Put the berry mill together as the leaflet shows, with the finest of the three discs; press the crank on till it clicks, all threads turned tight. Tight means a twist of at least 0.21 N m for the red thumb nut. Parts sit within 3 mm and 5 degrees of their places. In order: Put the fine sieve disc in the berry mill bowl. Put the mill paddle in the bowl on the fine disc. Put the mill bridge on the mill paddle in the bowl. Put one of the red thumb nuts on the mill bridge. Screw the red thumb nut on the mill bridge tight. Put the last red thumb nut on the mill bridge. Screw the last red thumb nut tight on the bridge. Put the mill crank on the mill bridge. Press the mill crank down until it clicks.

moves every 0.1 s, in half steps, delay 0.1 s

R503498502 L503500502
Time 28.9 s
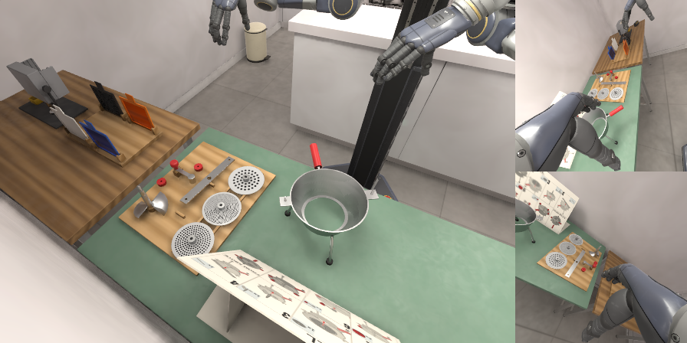C550 R482588463500600500440500420096t515488623i521606624m504606625r487607622l472604602e508587544 L581586394492600506599507512096t515512623i521394624m504394625r487393622l472396602e667585369

B502497500
B509489500
L500498500 B517478500
B525468500
B532461500
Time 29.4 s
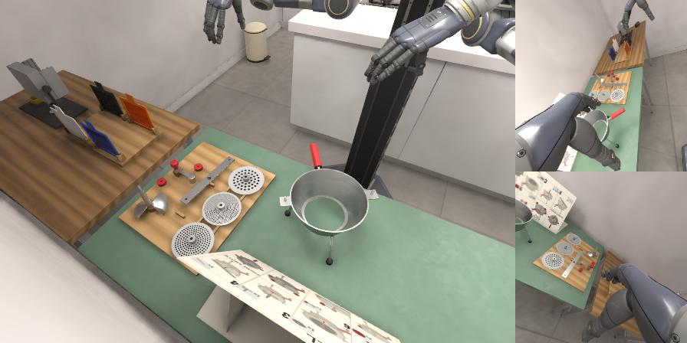C550 R476587463499600500441500420096t515488623i521606624m504606625r487607622l472604602e502586543 L575585393492599506599507512096t515512623i521394624m504394625r487393622l472396602e661585369

B536455500
B538452500
B538452500
B536456500
L508498503 B531461500
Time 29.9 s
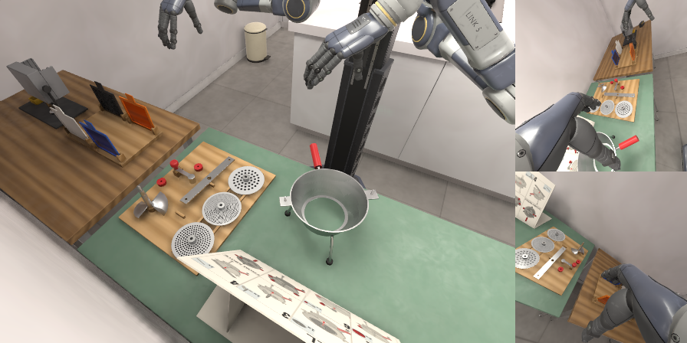C550 R441588462501600500440500420096t515488623i521606624m504606625r487607622l472604602e471586542 L540586392493600506599506512096t515512623i521394624m504394625r487393622l472396602e630585368

B525468500
B518476500
B510487500
hold
hold
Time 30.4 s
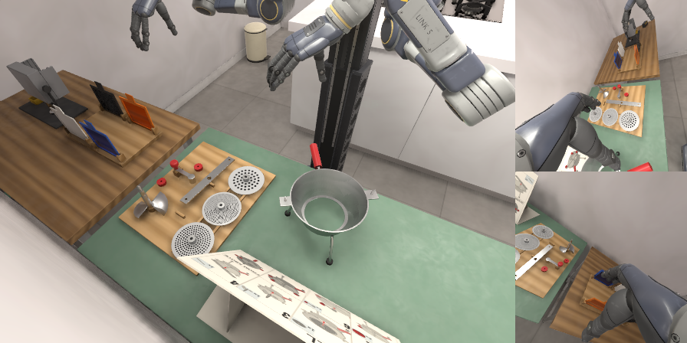C550 R424589462501600500440501420096t515488623i521606624m504606625r487607622l472604602e451586542 L523586392493600506599506512096t515512623i521394624m504394625r487393622l472396602e611585367

hold
hold
hold
hold
hold
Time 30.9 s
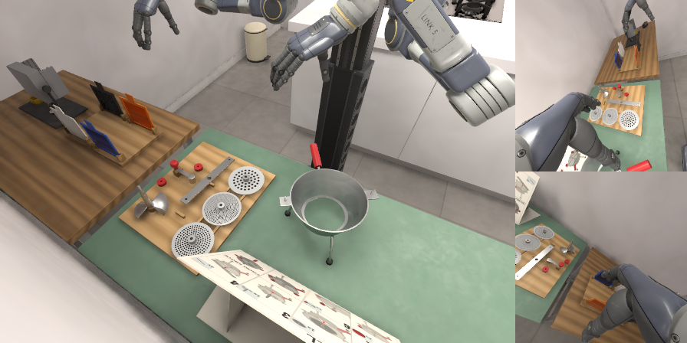C550 R425588461500600500441500420096t515488623i521606624m504606625r487607622l472604602e452586542 L524586392493600506599507512096t515512623i521394624m504394625r487393622l472396602e610585367

hold
hold
hold
hold
Ri501500500r500494501l500499500
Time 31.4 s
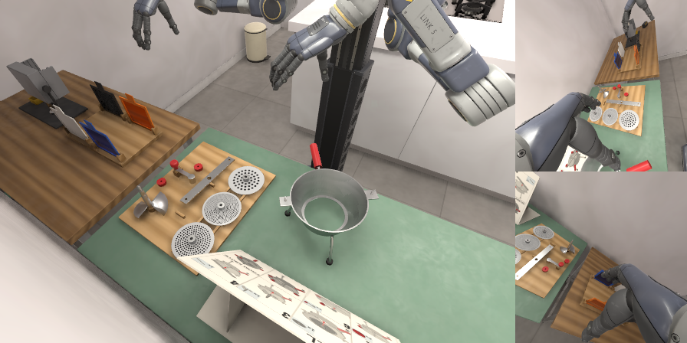C550 R425588462500600500441500420096t515488623i521606624m504606625r487607622l472604602e451587542 L524586392492600506599507512096t515512623i521394624m504394625r487393622l472396602e610585367

Ri502500500m501500500r500467498l502482507
Rm502500500r502438474l505451500
Ri502500500m502500500r502443453l507437475
Rr503467451l505454453
Rr502492471l503482460
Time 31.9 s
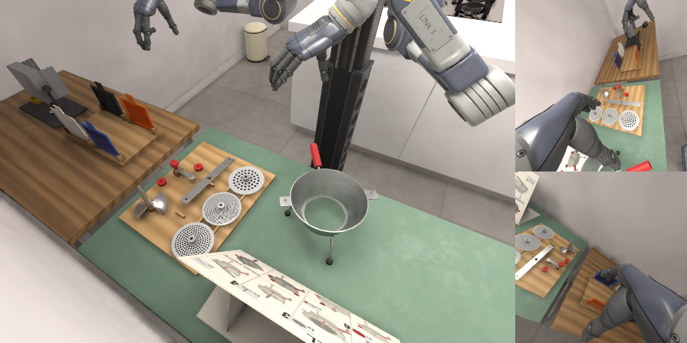C550 R425588462500600500440500420096t515488623i523605624m506606625r490542588l477545593e451587542 L524586392493600506599507512096t515512623i521394624m504394625r487393622l472396602e610585367

Rl500499479
Rl501500496
R509506489499498502500t500507501i500490501m500492500r500501495l501501496 L513502494
R518520467495496504500t500512501i500485501m500488500 L536508480498498503500
R530534443490496508500t500512501i500486500m500488500 L560514464499498506500
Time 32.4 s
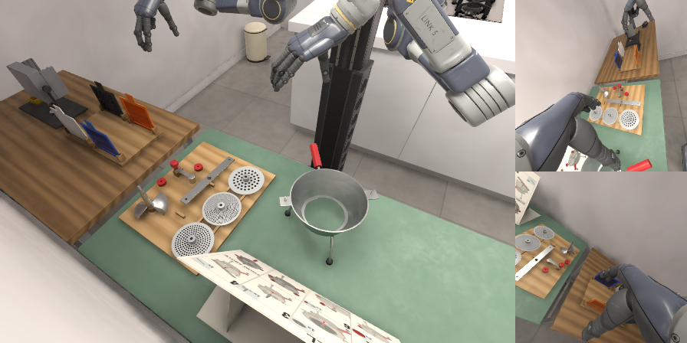C550 R426590460500600499441499419095t515491624i524600625m506602625r490540568l479539561e451587541 L526586391492600506599507512096t515512623i521394624m504394625r487393622l472396602e611585368

R540544424488494512500t500513500i500489500m500488500r500500499 L577520451497498508500
R543548416488492512500t500513500i500488500m500488500e489534468 L586522445496498510500e582562534
R543550416488492512500t500513500i500487500m500488500e489534468 L588522446496498510500
R542550418486492510500t500513500i500490500m500488500e491536461 L586522448496498507500
R542550418486492510500t500504500m500495500 L585524449496498507500
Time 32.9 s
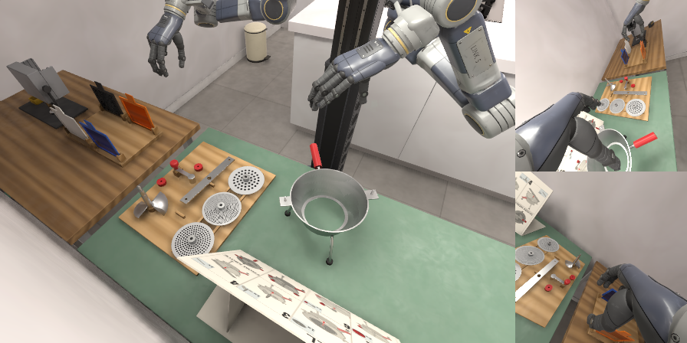C550 R436602438490599489447485416055t515511624i524579625m506583625r490540566l479539559e449596534 L547592377484599503598516514096t515512623i521394624m504394625r487393622l472396602e631601375

R542552418485494512500t500503500m500495500 L584524448496496507500
R541554419485494512500t500502500m500497500 L584526448496496507500
R539554418489492510500t500507499i500496499m500496499 L585528447497498508500
R539554418491492506500t500501500i500499500m500498500e497530440 L584530448497498508500e527540547
R538556420496492502500t500507499i500497499m500496499e498524438 L582532447496496507500e523532543
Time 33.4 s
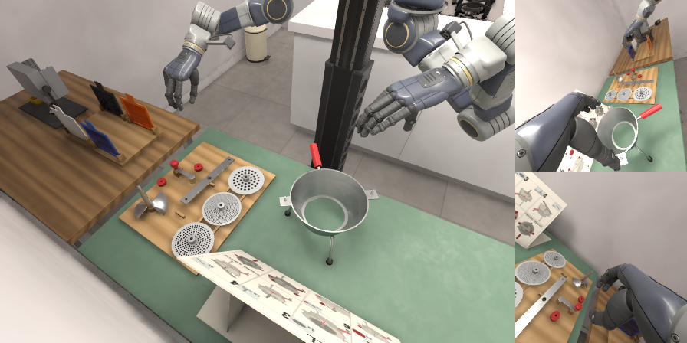C550 R446617414482596477455471415041t515519624i524574625m506576625r490540566l479539559e447607520 L569599362476597499596524516096t515512623i521394624m504394625r487393622l472396602e642616389

R535558421498492499500t500499500i500502500m501500500e502522433 L581532449496496507500e517528537
R535560421501492498500i500502500m500501500 L580530451496498507500e512522531
R534558422502492497500 L575528455496498507500e509516524
R534558422500492496500 L566526458496498507500e508510517
R534560422500492496500 L556522466497498505500
